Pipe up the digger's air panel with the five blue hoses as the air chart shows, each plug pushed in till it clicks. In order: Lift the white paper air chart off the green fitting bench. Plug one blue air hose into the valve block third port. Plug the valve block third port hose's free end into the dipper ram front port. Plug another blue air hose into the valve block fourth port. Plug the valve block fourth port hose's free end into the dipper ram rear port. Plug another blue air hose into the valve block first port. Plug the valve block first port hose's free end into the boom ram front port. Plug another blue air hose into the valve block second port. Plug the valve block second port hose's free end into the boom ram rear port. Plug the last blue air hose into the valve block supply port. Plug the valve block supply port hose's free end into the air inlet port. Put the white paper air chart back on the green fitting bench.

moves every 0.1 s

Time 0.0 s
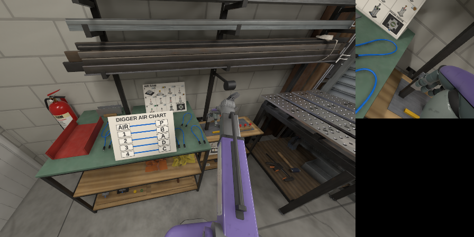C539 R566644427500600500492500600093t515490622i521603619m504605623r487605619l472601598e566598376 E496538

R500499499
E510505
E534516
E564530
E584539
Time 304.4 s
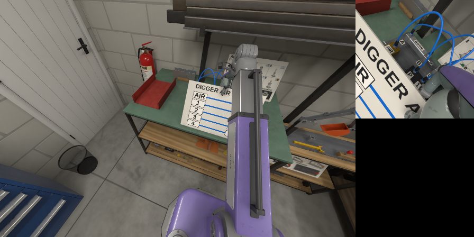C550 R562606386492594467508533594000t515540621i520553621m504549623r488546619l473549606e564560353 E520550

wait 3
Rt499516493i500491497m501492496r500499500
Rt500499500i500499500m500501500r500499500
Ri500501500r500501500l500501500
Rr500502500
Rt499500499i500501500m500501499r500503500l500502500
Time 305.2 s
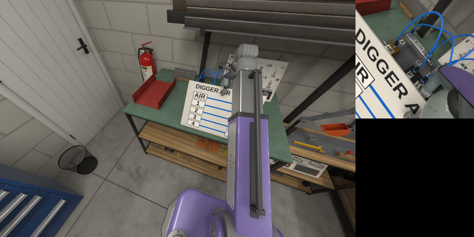C550 R562606386493594468508533594000t516537621i521555621m504551623r488547619l473549606e564560353 E520550

Rr500502500
Rt499496500i499504501m500505500r500505500l500505501
Rt499491501i500509502m500512500r500512500l500512502
Rt500489501i500513501m500514500r500515500l498517502
Rt500489501i501517501m500514500r500516501l500516501
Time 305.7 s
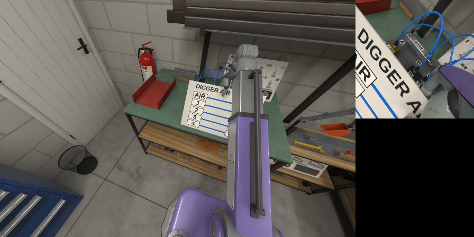C550 R562606386493594468508533594019t515530621i520565623m504562623r488560619l472562608e564560353 E520550

Rt500489500i501519499m500512500r500515500l500512500
Rt500489500i500516497m500511500r500513500l500512499
Rt500493500l500509499
Rt500497500i500498500m500504500r500504500
Ri500493501
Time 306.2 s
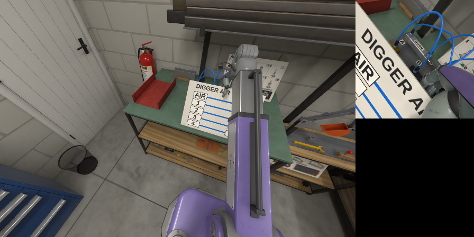C550 R562606385493594468508533594049t515517621i521585621m504577623r488577619l472579607e564560353 E520550

Rt500501500
Ri500496501
hold
hold
hold
R501498500
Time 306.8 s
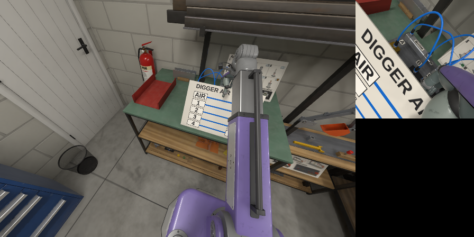C550 R562606385493594468508533594045t515517621i521577623m504578623r488578619l472579607e564560353 E520550

R501494501
R501488502
R502481505
R502476507
R502471507
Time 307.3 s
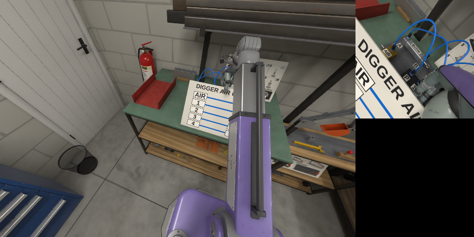C550 R563598388493594468508533594045t515518621i521577623m504578623r488578619l472579607e565554356 E520550

R500472501
R498476492
R493482480
R489488469
R487491463
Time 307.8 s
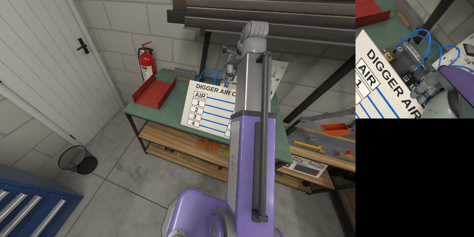C551 R556588377492594468510533594045t515518621i521577623m504578623r488578619l472579607e558545346 E520550

R487494464
R490496470
R494497480
R497498489
hold
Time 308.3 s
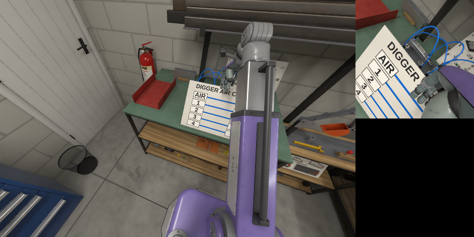C550 R555585368493594468508533594045t515518621i521577623m504578623r488578619l472579607e558544338 E520550

R500499499
hold
hold
hold
hold
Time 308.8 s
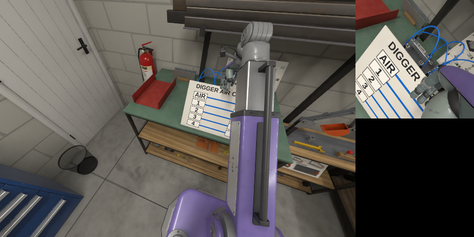C550 R555585368493594468508533594045t515518621i521577623m504578623r488578619l472579607e558544338 E520550

hold
hold
hold
hold
hold
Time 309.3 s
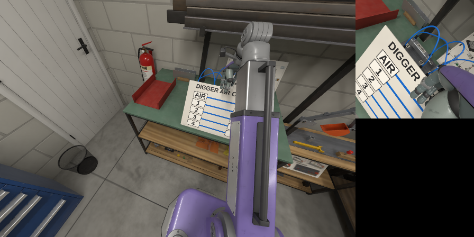C550 R555585368493594468508533594045t515518621i521577623m504578623r488578619l472579607e558544338 E520550

done
